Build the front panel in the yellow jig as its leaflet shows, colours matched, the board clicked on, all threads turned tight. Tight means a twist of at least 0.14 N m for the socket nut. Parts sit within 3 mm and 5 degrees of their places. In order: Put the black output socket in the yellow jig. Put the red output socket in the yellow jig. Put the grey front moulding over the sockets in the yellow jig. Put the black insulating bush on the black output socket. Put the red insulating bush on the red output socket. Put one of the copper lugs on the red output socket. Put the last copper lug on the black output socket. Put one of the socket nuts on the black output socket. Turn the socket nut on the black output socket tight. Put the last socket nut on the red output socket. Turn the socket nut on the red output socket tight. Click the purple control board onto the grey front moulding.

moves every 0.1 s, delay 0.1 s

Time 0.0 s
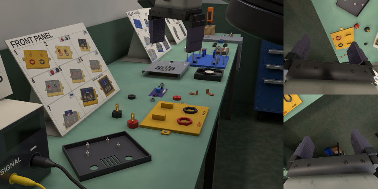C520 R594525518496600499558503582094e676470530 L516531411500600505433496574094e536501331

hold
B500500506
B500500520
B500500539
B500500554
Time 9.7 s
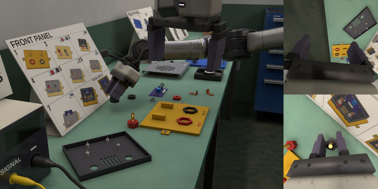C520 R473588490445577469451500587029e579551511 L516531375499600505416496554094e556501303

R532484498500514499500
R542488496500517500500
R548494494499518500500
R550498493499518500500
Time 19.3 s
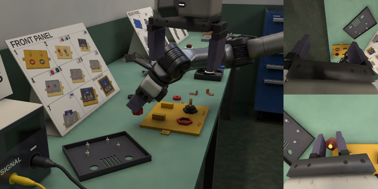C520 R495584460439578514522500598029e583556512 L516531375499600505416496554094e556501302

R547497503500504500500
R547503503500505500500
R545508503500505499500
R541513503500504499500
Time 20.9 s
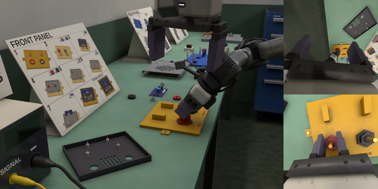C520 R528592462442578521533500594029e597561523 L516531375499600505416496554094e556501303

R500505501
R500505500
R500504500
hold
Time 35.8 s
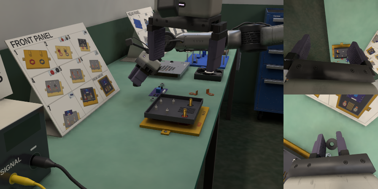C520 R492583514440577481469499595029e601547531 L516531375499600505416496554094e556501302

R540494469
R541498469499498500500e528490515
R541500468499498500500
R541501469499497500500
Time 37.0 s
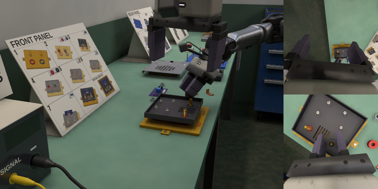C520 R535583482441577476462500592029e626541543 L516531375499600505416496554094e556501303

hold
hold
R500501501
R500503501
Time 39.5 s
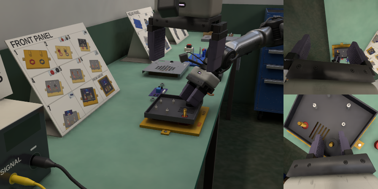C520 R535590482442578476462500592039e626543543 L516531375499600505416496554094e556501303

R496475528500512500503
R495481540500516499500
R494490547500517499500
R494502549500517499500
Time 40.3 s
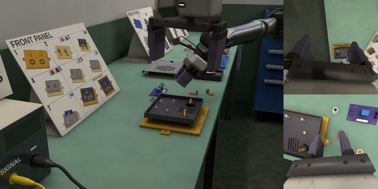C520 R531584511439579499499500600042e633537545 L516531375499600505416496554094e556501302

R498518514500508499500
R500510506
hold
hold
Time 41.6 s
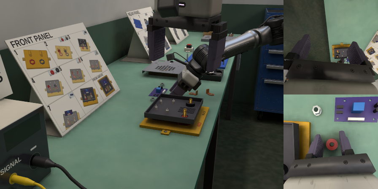C520 R527599517440580507511500599042e629542543 L516531375499600505416496554094e556501303

R500499500500501501479
hold
R500500500500500500500
hold
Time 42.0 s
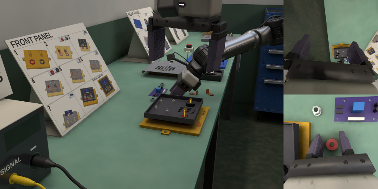C520 R527599517440579507512500599042e629542544 L516531375499600505416496554094e556501303

hold
hold
R500499500
R500492500
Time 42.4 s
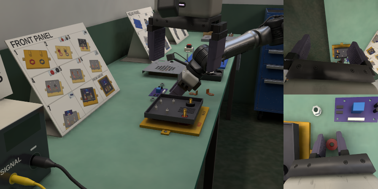C520 R527599517440580507512500599029e629542543 L516531375499600505416496554094e556501303

R500485500
R500483500
R500486500
R500491500
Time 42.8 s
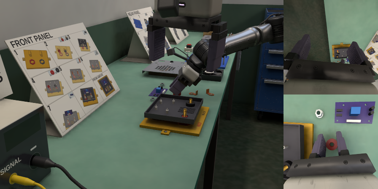C520 R527593517440580507512500599029e629540544 L516531375499600505416496554094e556501303

hold
hold
hold
R500492494
R500483486500499500500
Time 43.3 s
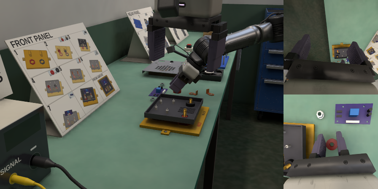C520 R527592517440580507512500599029e630540544 L516531375499600505416496554094e556501303

R500476473500498500500
R499476463500498500500
R499481454500498500500
R499488449500497500500
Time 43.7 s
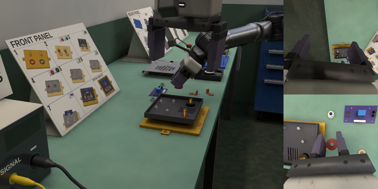C520 R527583508440580506510500600029e627540544 L516531375499600505416496554094e556501303

R499495446e472513489
R499498446500498500500
R499500448500498500500
R499502449500497500500
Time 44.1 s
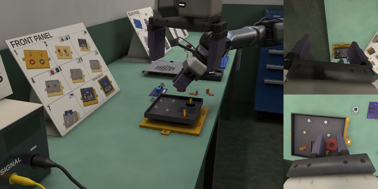C520 R527580487439579504507500600029e616545539 L516531375499600505416496554094e556501303

R499504452
R500505457500498500500
R500508469500498500500
R500509480e488507490
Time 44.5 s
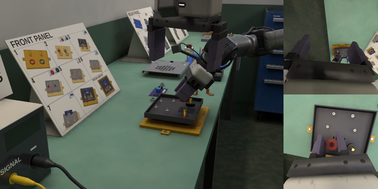C520 R527581467439579502504500600029e604553531 L516531375499600505416496554094e556501303

R500507490
hold
hold
hold
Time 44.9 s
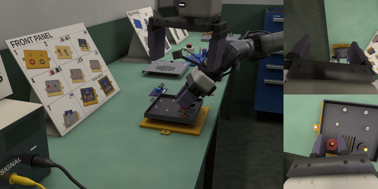C520 R527584461439579502502500600029e601555528 L516531375499600505416496554094e556501303

R500502500
R500504501
R500505501
R500506501
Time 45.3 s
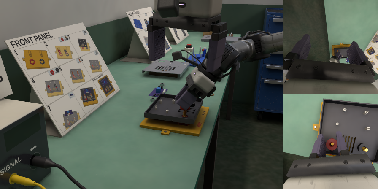C520 R527585462439579502502500600029e601555528 L516531375499600505416496554094e556501303

R500506500
R500506500
R500506500
R500506500
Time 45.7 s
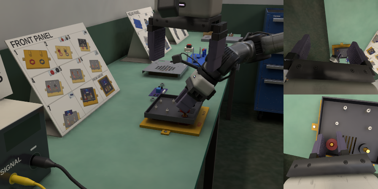C520 R527587462439579502502500600029e602556528 L516531375499600505416496554094e556501303

R500506500
R500506500
R500506500
R500505500
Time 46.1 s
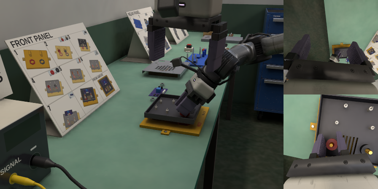C520 R527590462439579502502500600029e602557528 L516531375499600505416496554094e556501303

R500504500
hold
hold
R501501500500500499510
hold
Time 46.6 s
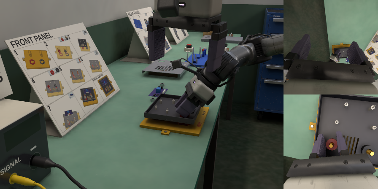C520 R527591462439579502502500600029e602558528 L516531375499600505416496554094e556501303

R500501500
hold
hold
hold
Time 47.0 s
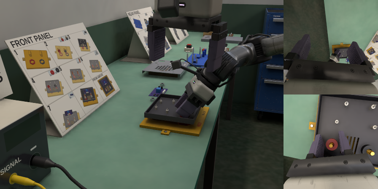C520 R527591462440580502502500600039e602558528 L516531375499600505416496554094e556501303

R500498500
R500489500500499500500
R501480501500497499491
R503476508500492495500
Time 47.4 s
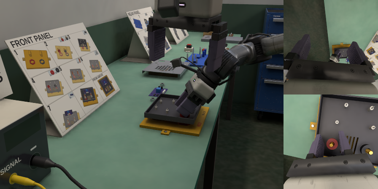C520 R527589462440580501501500600039e602557528 L516531375499600505416496554094e556501303

R507479517500488491500
R511486529500486490500
R514494536501485490500
R516500541502484490500
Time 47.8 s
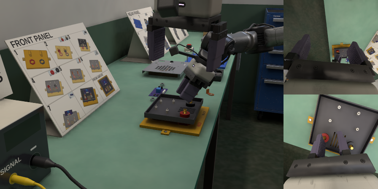C520 R530581470450586492485500599030e606549533 L516531375499600505416496554094e556501302

R517502543502484489500
R517503545503485489500
R517503546504485490500
R517504546505484490500
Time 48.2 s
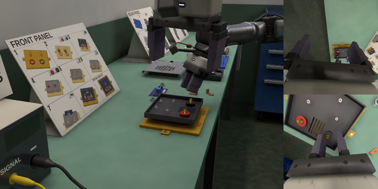C520 R537582488466593486464500593030e618541541 L516531375499600505416496554094e556501302

R517504546505484490500
R516504546505484491500
R517504546506485491500
R517505546507485491500
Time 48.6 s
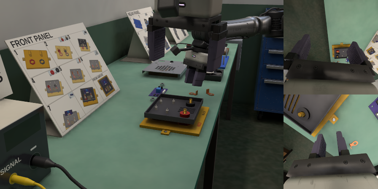C520 R544584507482597487444500583030e627536544 L516531375499600505416496554094e556501302

R516506544507484492500
R513510539507484492500
R512514534507485493500
R508518522507488494500
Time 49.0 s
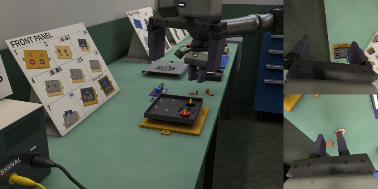C520 R550587524495600494427501568030e631533545 L516531375499600505416496554094e556501302

R505518512505491496500
R501512504503495498500
R500504501
hold
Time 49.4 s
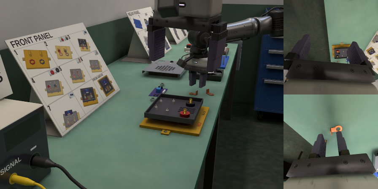C520 R552593529500600500420500560030e631535545 L516531375499600505416496554094e556501303

R500500500
R500502500500500500484
R500509500
R500516500
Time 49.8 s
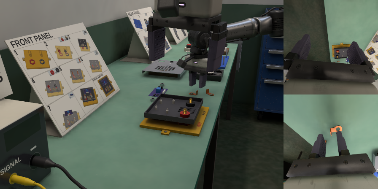C520 R552593529500600500420500560030e631535545 L516531375499600505416496554094e556501303

R500519500500501500500
R500517500e496502499
R500510500
R499503500
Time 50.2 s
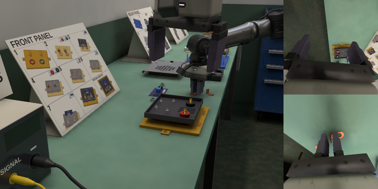C520 R552600529501600500421500561014e630537545 L516531375499600505416496554094e556501303

hold
R500500500500500500486
hold
R500500500
hold
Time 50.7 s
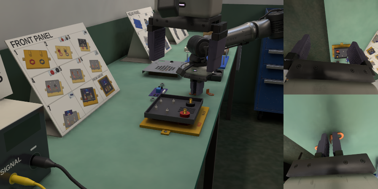C520 R552600529500600500421500561008e630536545 L516531375499600505416496554094e556501303

R500499500
R500493500
R500485500
R500482500
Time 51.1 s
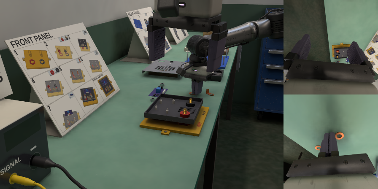C520 R552600529500600500421500561001e630536545 L516531375499600505416496554094e556501303

R500484500
R500491500
hold
hold
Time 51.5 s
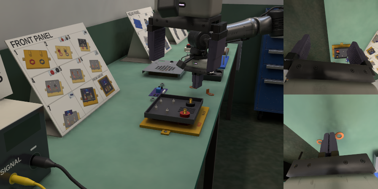C520 R552593529500600500421500561001e631534545 L516531375499600505416496554094e556501303

R498495496500507500500
R497489492500515500500
R495487488500519500500
R495489487500520500500
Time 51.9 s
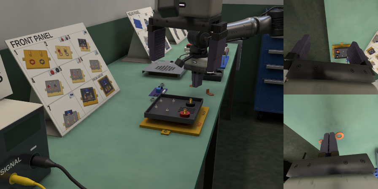C520 R551591527500600500427500568001e630534545 L516531375499600505416496554094e556501303

R495491486500520500500
R494492486500520500500
R494493485500520500500
R493493484500520500500
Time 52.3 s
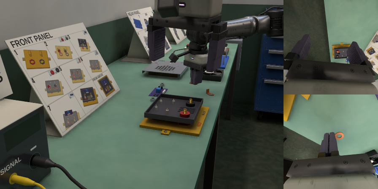C520 R549587522500600500449500586001e627535544 L516531375499600505416496554094e556501303

R493494483500520500500
R493496483500520500500
R494497483500520500500
R494497483500520500500
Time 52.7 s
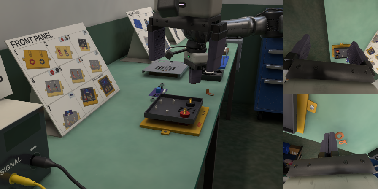C520 R546585515500600500475500597001e623537543 L516531375499600505416496554094e556501303

R493496482500520500500
R492497482500520500500
R492497482500520500500
R493498482500520500500e487502495
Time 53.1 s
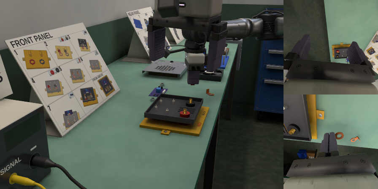C520 R543584508500600500504500600001e618539541 L516531375499600505416496554094e556501303

R493498482500520500500e487501495
R493498482500520500500
R492497482500520500500
R493497481500520500500
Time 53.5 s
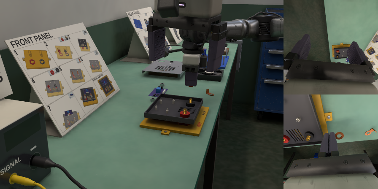C520 R541583500500600500532500595001e613540539 L516532375499600505416496554094e556501303

R493498482500520500500
R493498482500520500500
R493498482500520500500
R493497481500520500500
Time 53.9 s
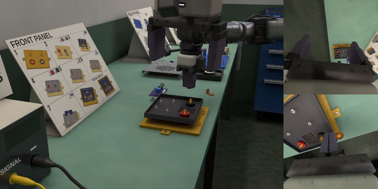C520 R538582493500600500557500582001e607542536 L516531375499600505416496554094e556501303

R492497481500519500500
R492497482500520500500
R493498482500520500500
R493498482500520500500
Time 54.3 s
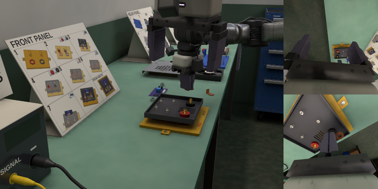C520 R535581485500600500578500563001e601544532 L516531375499600505416496554094e556501303

R493498483500520500500
R493499483499520500500
R493500483499520500500
R494500483500520500500
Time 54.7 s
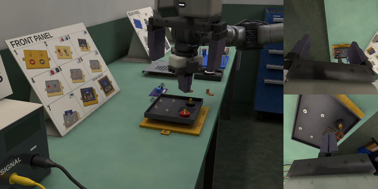C520 R532580478500600500592500538001e596546528 L516531375499600505416496554094e556501303

R494501483500520500500
R493502484500519500500
R493503484500519500500
R494504485500520500500
